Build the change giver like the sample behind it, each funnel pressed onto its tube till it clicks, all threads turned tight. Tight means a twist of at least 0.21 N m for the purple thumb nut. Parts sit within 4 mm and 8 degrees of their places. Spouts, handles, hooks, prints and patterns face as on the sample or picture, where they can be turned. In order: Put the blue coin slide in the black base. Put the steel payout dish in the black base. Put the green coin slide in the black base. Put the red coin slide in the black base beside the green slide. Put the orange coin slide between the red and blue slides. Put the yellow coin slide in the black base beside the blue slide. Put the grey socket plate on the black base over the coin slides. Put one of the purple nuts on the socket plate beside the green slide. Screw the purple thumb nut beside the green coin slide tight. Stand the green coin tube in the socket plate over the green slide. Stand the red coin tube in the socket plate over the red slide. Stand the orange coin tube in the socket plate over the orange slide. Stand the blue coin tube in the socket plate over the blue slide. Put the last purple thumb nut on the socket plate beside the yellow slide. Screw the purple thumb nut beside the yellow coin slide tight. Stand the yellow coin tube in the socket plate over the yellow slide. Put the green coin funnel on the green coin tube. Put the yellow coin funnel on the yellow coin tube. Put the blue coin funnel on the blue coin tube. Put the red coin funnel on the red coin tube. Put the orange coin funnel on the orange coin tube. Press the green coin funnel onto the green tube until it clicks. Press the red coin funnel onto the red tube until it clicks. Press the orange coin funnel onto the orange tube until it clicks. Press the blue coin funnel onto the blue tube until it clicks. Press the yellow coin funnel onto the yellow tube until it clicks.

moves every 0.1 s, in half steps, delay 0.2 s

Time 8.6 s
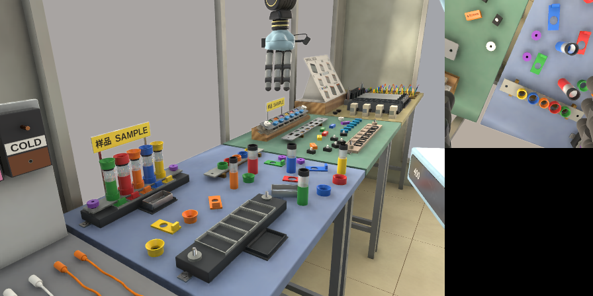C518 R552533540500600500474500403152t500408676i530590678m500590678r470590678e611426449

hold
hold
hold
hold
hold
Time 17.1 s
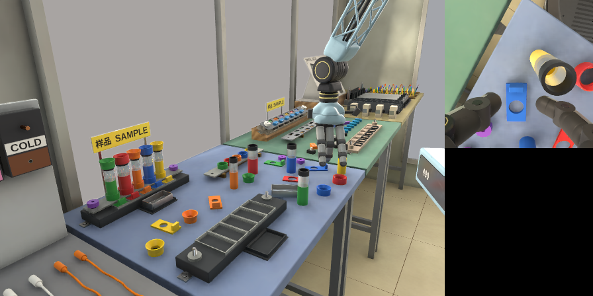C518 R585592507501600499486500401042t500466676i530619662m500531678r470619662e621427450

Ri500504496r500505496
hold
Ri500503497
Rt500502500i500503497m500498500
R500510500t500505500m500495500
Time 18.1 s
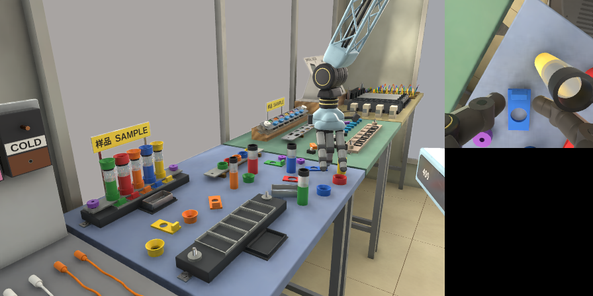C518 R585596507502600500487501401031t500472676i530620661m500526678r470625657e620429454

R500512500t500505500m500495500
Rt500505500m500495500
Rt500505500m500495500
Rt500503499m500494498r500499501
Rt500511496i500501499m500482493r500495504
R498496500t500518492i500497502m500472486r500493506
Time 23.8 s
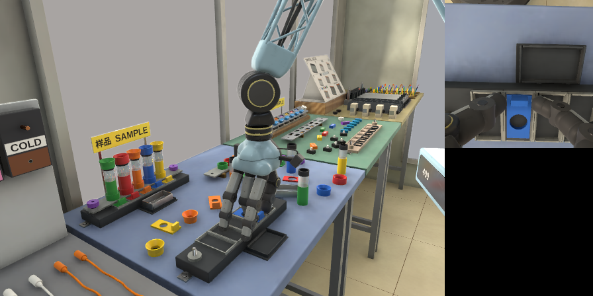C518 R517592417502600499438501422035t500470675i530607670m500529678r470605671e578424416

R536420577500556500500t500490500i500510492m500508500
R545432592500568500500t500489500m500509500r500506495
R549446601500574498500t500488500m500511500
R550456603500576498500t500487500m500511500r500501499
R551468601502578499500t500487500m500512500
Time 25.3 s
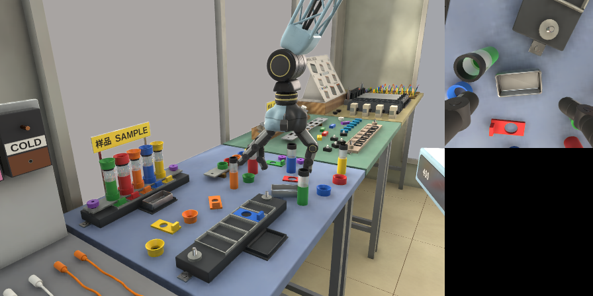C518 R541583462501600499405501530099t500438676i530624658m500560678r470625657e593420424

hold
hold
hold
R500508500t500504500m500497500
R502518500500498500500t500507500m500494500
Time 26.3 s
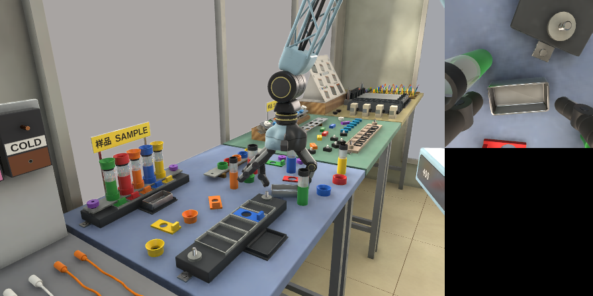C518 R541597462501600500404501529088t500444676i530624658m500555678r470625657e585425431

Rt500504500m500495500
Rt500505500m500495500
Rt500505500m500495500
R500500500t500501500m500499500
Rt500509500i500499501m500486499r500497503
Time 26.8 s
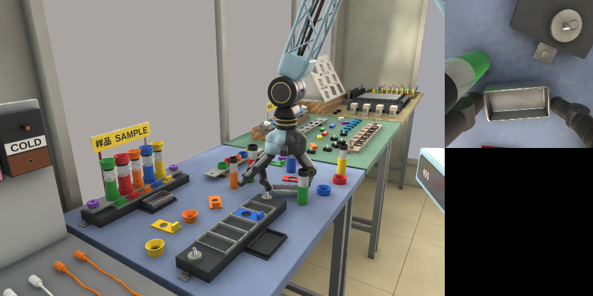C518 R541600462501600500404501529079t500446676i530624658m500548678r470625657e584427432

Rt500518498i500495504m500472495r500493506
R500494500t500525496i500491507m500463491
R500468500i500492507r500492506
R500436500t500526496i500492506m500462490r500492506
R502402500i500492506r500492506
R500382498500502500500i500492505r500492505
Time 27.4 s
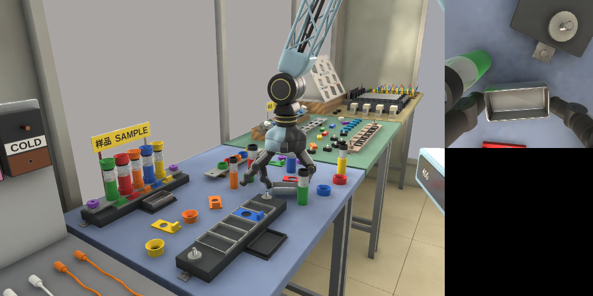C518 R541598462501600500404501529074t500448676i530617664m500546678r470618663e585425431

R498372493500506500500i500492505r500492505
R494374482500516500500i500493504r500492505
R487396460500538498500i500492504r500492505
R481424437499560498500r500492504
R475462426498570500500i500494503r500495502
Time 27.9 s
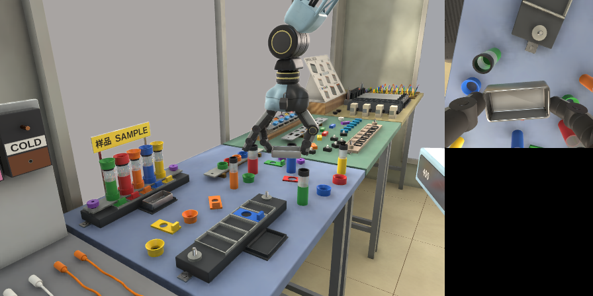C518 R540566460500600501407499537074t500448676i530605672m500546678r470605672e603414412

R475488428498570500500i500494503r500497501
R476506430500568500500r500496502
R476514432500566500500
R478518431500566500500
R478520433498566500500
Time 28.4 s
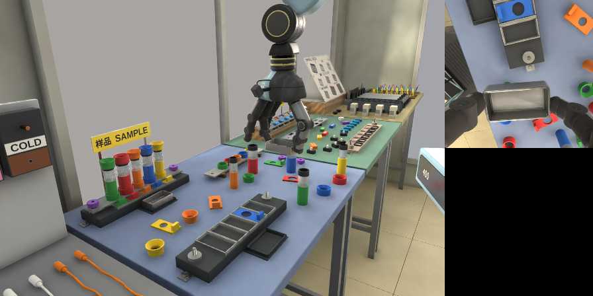C518 R535559444501600501439500580074t500448676i530597676m500546678r470598675e608411400

R478520433498566501500
R478520433500566502500
R478520433500564502500
R478522433500564500500
R478528433500566500500
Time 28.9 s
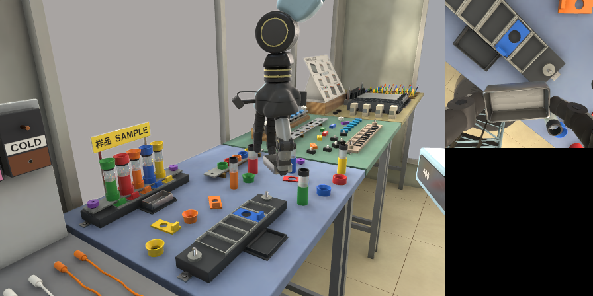C518 R528565425501600501499499600074t500448676i530595676m500546678r470595677e603411397

R478536433500566500500
R479550435500562502500
R480566439500558502500
R483576451500548502500
R488580466500534500500
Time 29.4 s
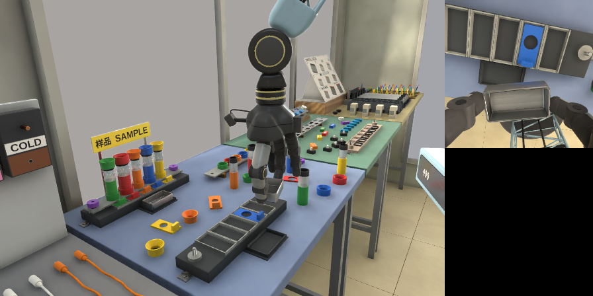C518 R522575408501600501553499585074t500448676i530595676m500546678r470595677e594413395

R495576480498518500500
R500568492498508501500e435530513
R500548498e456522512
R500524500e480512505
Re498504501
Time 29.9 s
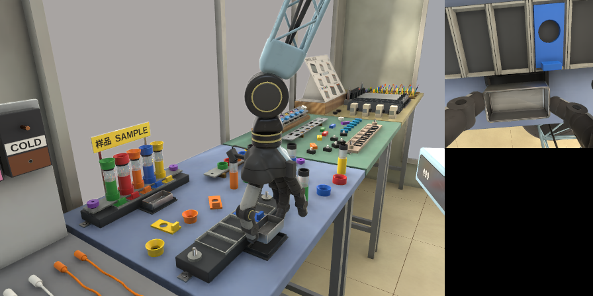C518 R520594402502600500570499571074t500448676i530595676m500546678r470595677e574421395

hold
hold
hold
R501502502
R501506504502498500500
R499510504
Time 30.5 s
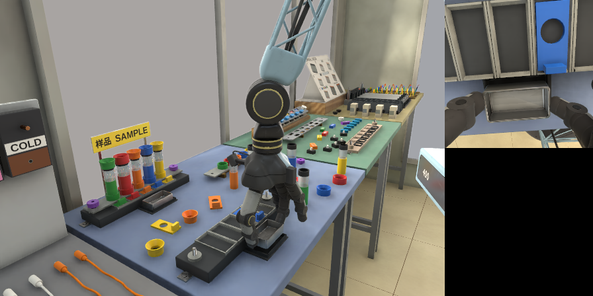C518 R520595401501600500570499571074t500448676i530595676m500546678r470595677e572423395

R500514500
R500516500
R500516500
R500512500
hold
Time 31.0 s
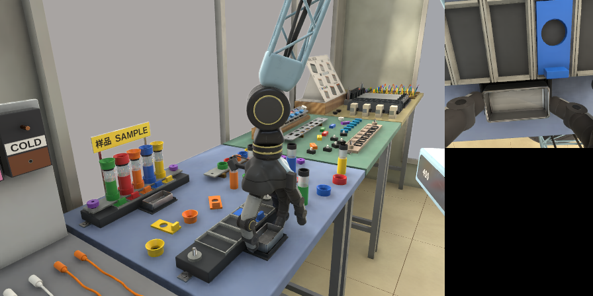C518 R520598402501600501569499572074t500448676i530595676m500545678r470595677e569424395

hold
Rt500520497m500471494
R500500500t500507500m500490499
Rt500499500m500500501
Rm500501500
Rt500499500
Rt500499500m500500499
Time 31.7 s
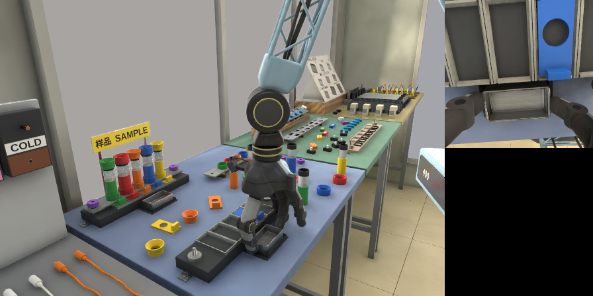C518 R520599402501600501569499572076t500447676i530595676m500547678r470595677e568425395

hold
R502496500t500499500m500501500
R502474500
R501452502
R500458502m500499500
Rt500494500i500514492m500503500r500515492
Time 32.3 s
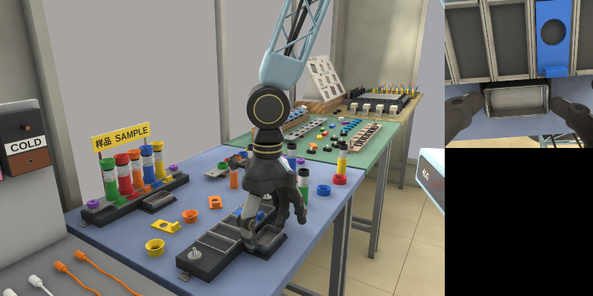C518 R520598402501600501569499572080t500445676i530595676m500549678r470595677e570424395

Rt500492500i500519489m500506500r500522487
Rt500491500i500523485m500509500r500522486
R502496500t500489500i500519486m500497500r500519486
R501474502t500495500m500491500
R503450511498504500500t500501499m500488500
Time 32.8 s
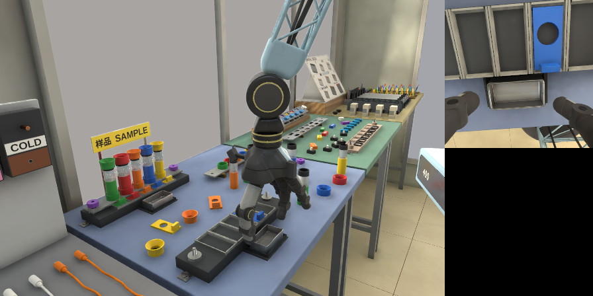C518 R520592402501600501569499572093t500438676i530615665m500555678r470615665e574421394

R509426537498514501500t500508499i500503498m500489500
R516422570495524503500t500511499m500489500e583468521
R523434598493532504500t500511500m500488500
R529454616491538504500t500512500m500488500
R529472623489542501500t500511500m500488500
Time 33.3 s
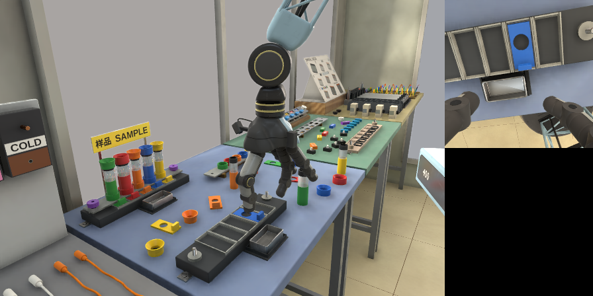C518 R522577412499600498577502564075t500441675i530625656m500539678r470624657e588415395

R529480625489542501500t500512500m500495500
R528482629489542501500t500512500m500495500
R530482627489542501500t500512500m500497500
R528482627489542501500t500512500
R528484627490542500500t500512500
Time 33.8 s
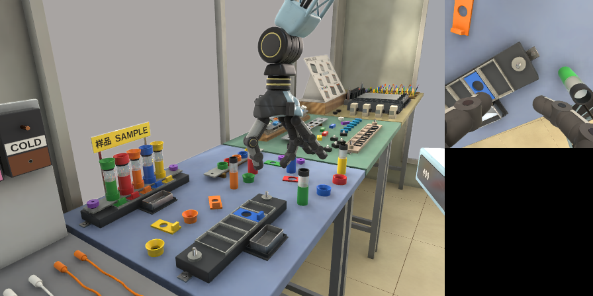C518 R530570443494599490595509531047t500456676i530625657m500527678r470624657e596414404

R530482627490542500500t500512500
R530482627488542499500t500502500m500495499e494516558
R531482625488542499500t500507498i500497503m500484495r500497503e490520564
R528484627486542497500t500501500i500500499m500501500r500500499e486526565
R528482627486542497500t500502500i500500499m500501500r500500499e484530566
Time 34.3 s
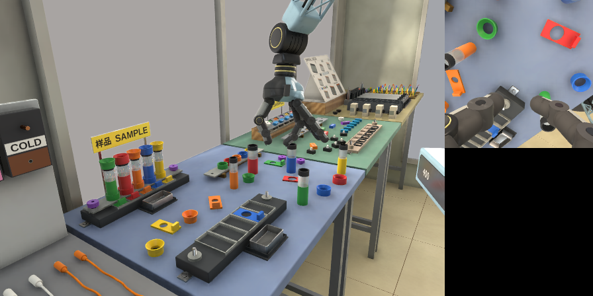C518 R538566475489598482599510493030t500469676i530625657m500523678r470624657e596417417

R528484627486542497500t500502501i500502498m500509503r500502498e483534570
R529494623486540497500e481538576
R527512614486536497500m500503501
R521538596488530497500
R517558574492524498500
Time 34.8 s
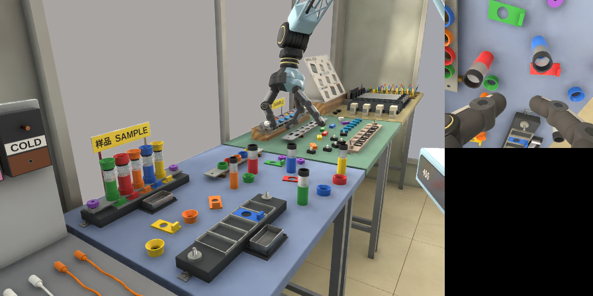C518 R546563506484595475590504457027t500473676i530625656m500524678r470625657e592425435

R511572546495516497500
R506576526498510500500
R503578511500504500500
R501574504
R500568500
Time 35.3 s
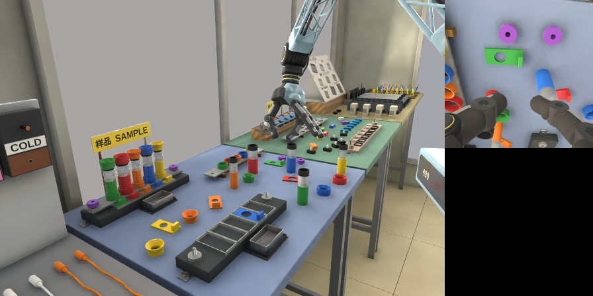C518 R550579521481594471582499443027t500473676i530625657m500524678r470625657e586438453

R499558498
R500536498
hold
R500500498
hold
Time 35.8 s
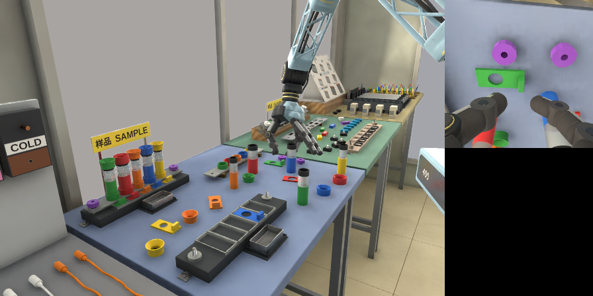C518 R550593521481594472582499443027t500473676i530625657m500524678r470625657e582445460

Rt500502500m500498500
R502508499t500505500m500495500
R504518499e505506512
R504528499t500505500m500495500
R502530500t500505500m500495500
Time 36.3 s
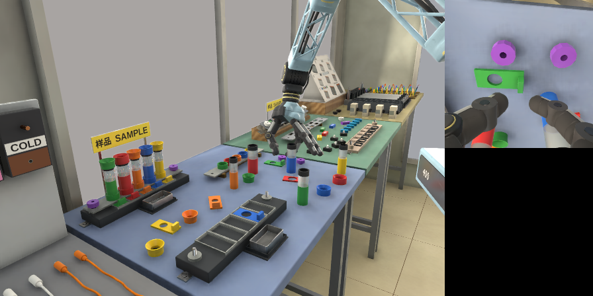C518 R550593521481594472582499443023t500476676i530625657m500522678r470625657e582445460

R500526498t500505500m500495500
R500520500t500505500m500495500
Rt500505500m500495500
R500504500t500505500m500495500
Rt500504500m500499500
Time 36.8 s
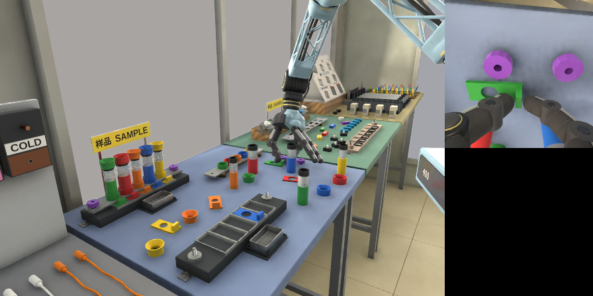C518 R551600521481594472582499443009t500483676i530625657m500515678r470625657e582448464

Rt500505500
Rt500501500m500497499
R500498498t500506497i500496503m500484494r500496503
R500474498t500513494i500493506m500473487r500493506
R498442500t500519490i500493506m500467482r500493506
R499404498500498500500t500515493i500492506m500476488r500492506
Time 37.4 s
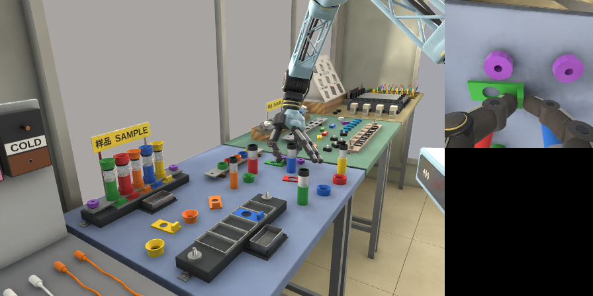C518 R551600521481594472582500443004t500486676i530624657m500514679r470624657e582448464

R498384493501492502500t500509496i500492506m500485493r500492506
R493382478506472510500i500492506r500492506
R485394459509450515500t500511495i500492505m500481491r500492505
R480422448512432519500t500513494i500492505m500478489r500492505
R477452443513426522500t500515493i500492505m500475488r500492505
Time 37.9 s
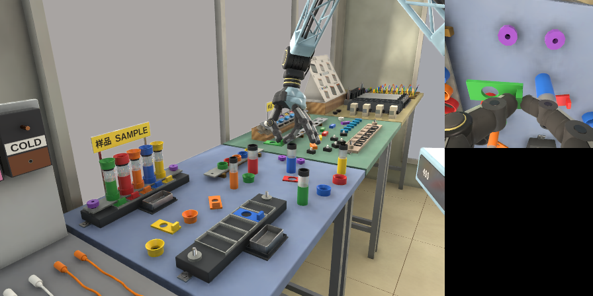C518 R550577519481594473586503450002t500486675i530613666m500512678r470613666e587436452

R478476441515424524500t500517492i500492505m500473486r500492505e536472470
R478486439515424524500t500519491i500492505m500470484r500492505e533476475
R480492439515422522500i500494503r500494503e526480480
R478498441515424522500r500497501e521484481
R478502441515424522500e518486484
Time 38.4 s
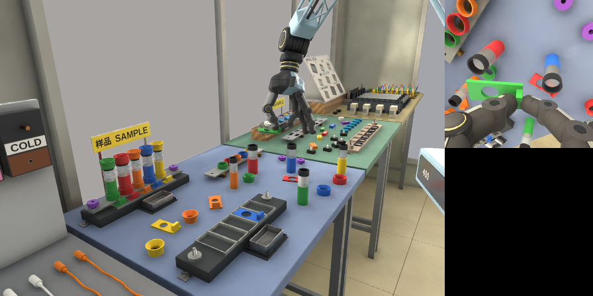C518 R545565505481594472596523512001t500486675i530601674m500511678r470601674e596427441

R478502441515424522500i500498501r500498501
R478502441515424522500
R478504439513424524500
R478502441515424524500
R480502441515424524500
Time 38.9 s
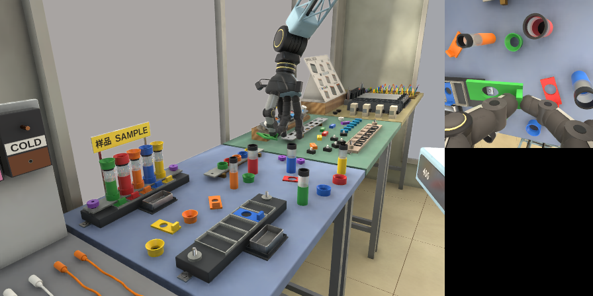C518 R538565490481594473561533572001t500486675i530596676m500511678r470597676e600422436

R478504439515424522500
R478504441515424522500
R480504441515424522500
R480504441515424522500
R478502441515422522500e516496496
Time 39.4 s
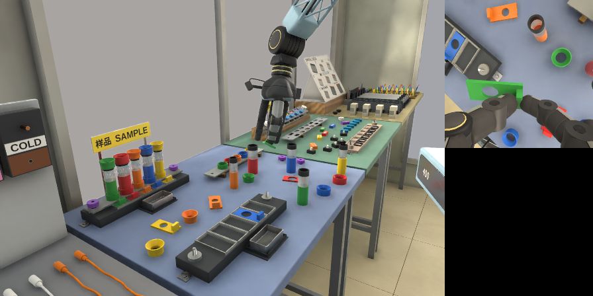C518 R533566476480594472502528596001t500486675i530596676m500511678r470596676e604420432

R478502441515424524500
R480502441515424524500
R480504441515424522500
R478504441515424522500
R478504441515424522500
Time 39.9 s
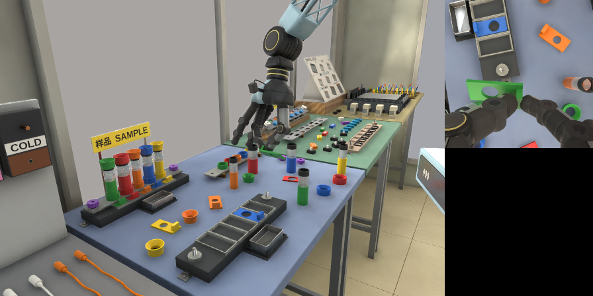C518 R527567460480594472431507572001t500486675i530596676m500511678r470596676e607419430

R480502441515424522500
R478502441515424522500
R478504441515424522500
R477504443515424524500
R478504441515424524500e505506520
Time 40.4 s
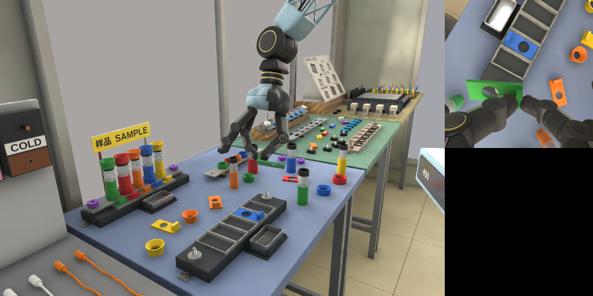C518 R520567444481594473402483512001t500486675i530596676m500511678r470596676e607418430

R480504441515424522500
R480504441515424522500
R479502445514428520500
R486500464509454515500
hold
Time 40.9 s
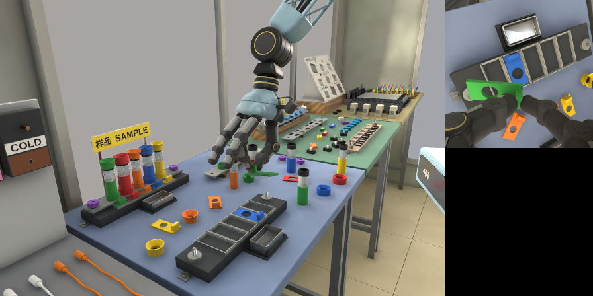C518 R514569429480594473422468446001t500486675i530596676m500511678r470596676e607420433

hold
Rt500514493i500498500m500478489r500499500
R499500496500496500500t500509496i500498501m500486494r500498501
R492502475504470507500i500498501m500487495r500498500
R483504454512442517500t500509496i500499500
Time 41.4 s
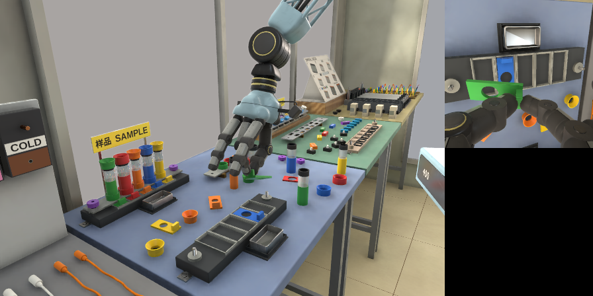C518 R513569425480594472437466430001t500486675i530595676m500511678r470595676e607420435

R477504443515426522500t500510496i500500499m500485493
R478502439517424523500t500512495i500501499m500481491r500501499
R478502441515424522500t500514494m500478490
R478504441515424524500t500516493m500476488
R478508441515424524500t500518492m500473486r500501500
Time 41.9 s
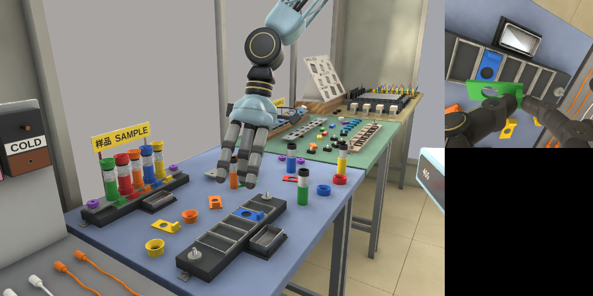C518 R508569414480594473481469407002t500486675i530593676m500512678r470593677e605423439

R478514441515424524500t500519490m500470484
R478524441515424522500
R477534443515426522500
R480550448514434520500
R484564457512446517500
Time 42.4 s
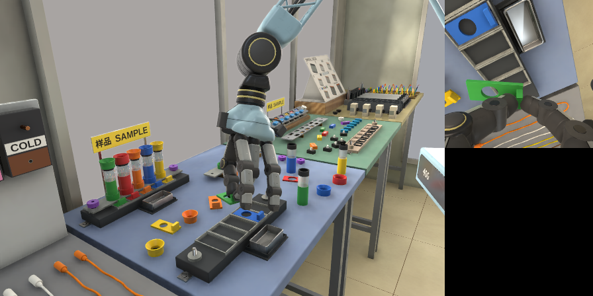C518 R502573399480594472550485414001t500487675i530594676m500511678r470595676e597429446

R490568473508466510500
R497558487503484505500
R500534498
hold
R500500500
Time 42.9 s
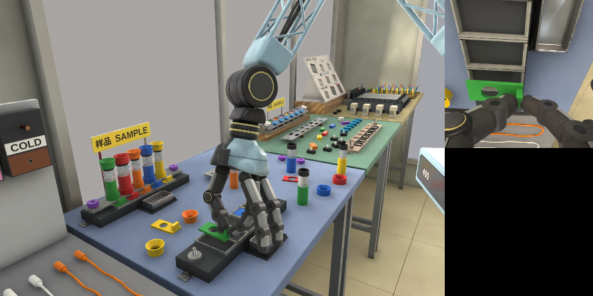C518 R499588390481594473581499441001t500487675i530594676m500512678r470595676e581437449

Rt500514494i500499501m500477489r500499501
R500500500t500508497i500497501m500485494r500497501
R498502501500498500500i500498501m500486494r500498501
R496506501501496502500i500499500
R496512501i500502499r500501499
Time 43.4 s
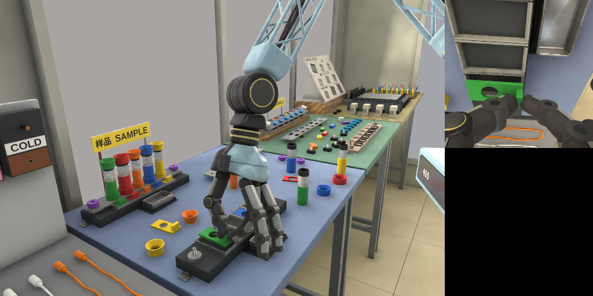C518 R499589390480594472581500441002t500487675i530594677m500512678r470594677e579438449

R498514500
R500516500
R500516502
R500510500
R500506498r500501500
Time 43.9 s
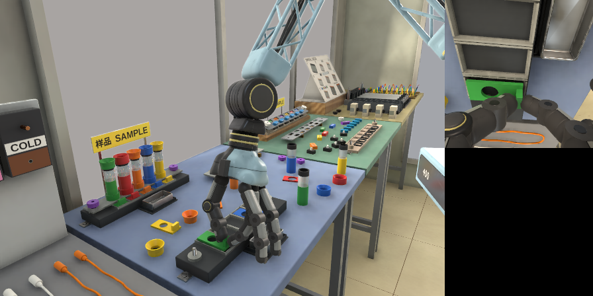C518 R498592390480594473582501442002t500486675i530594676m500512678r470593676e577439448

Rt500509496m500484493
Rt500511495m500481492
Rt500509496m500485493
R500502500t500503499m500495498
R500500500t500499500m500501500
hold
Rt500499500m500501500
Rt500499500
Rt500497500i500502499m500503500r500502499
Rt500492500i500512494m500508499r500511494
R500496500t500487500i500517491m500510499r500517491
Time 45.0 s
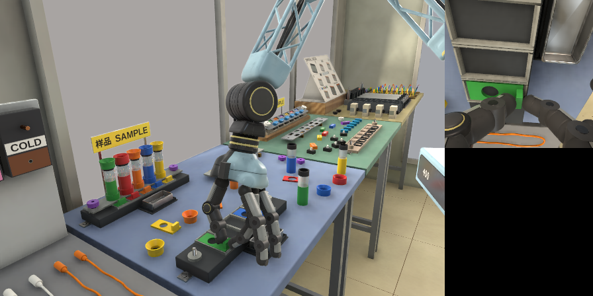C518 R498593391480594473582501442006t500485675i530594676m500514678r470594676e576439448

R501474502499502498500t500485500i500521488m500509500r500517490
R506450508499508498500t500491500i500518488r500515490
R521430532498526491500t500498500i500513490m500502500r500513491
R536426554496546484500t500502500i500509493r500510493
R549444576493562478500r500507494
